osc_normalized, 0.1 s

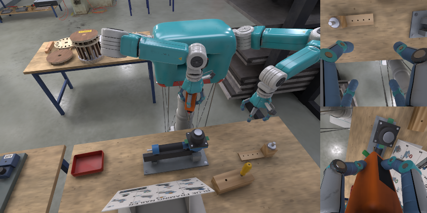R 382 -65 431, 1 -1 -100, 91 -41 1, 35, tips 0 -23 122, 24 0 122, 0 25 122, -24 0 122. L 393 239 324, 0 0 -100, 71 -71 0, 85, tips 0 50 124, 49 0 123, 0 -49 123, -49 0 123. Base. Camera 897 -204 962, -68 1 -73, 6 100 -5

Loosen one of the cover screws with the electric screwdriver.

[0.004, 0.002, -0.090, -0.006, 0.001, 0.007, 0.68, 0.000, 0.000, 0.000, 0.000, 0.000, 0.000, 0.000, 0.000, 0.000, 0.000, 0.000, 0.000, 0.001, 0.002, -0.001, 0.000, 0.000, 0.000, -0.36, 0.000, 0.000, 0.000, 0.000, 0.000, 0.000, 0.000, 0.000, 0.000, 0.000, 0.000, 0.000, 0.004, -0.001, 0.004]
